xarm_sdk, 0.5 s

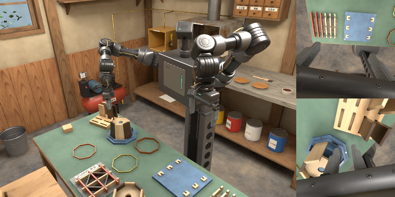R 479 -251 160, -1 3 -100, -56 -83 -3, 27. L 380 506 424, 0 0 -100, 0 -100 0, 110. Base. Camera 973 1084 920, -46 -77 -45, -85 53 -3
right.set_servo_cartesian([479.2, -250.6, 160.0, -178.6, 1.3, -34.0])
right.set_gripper_position(206)
left.set_servo_cartesian([380.1, 506.4, 424.4, 179.9, 0.0, 0.0])
left.set_gripper_position(850)
base.move(0.0, 0.0, 0.0)

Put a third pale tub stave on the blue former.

right.set_servo_cartesian([492.4, -376.0, 157.5, -180.1, 0.1, -61.9])
left.set_servo_cartesian([380.2, 506.2, 424.5, 180.0, 0.0, 0.0])
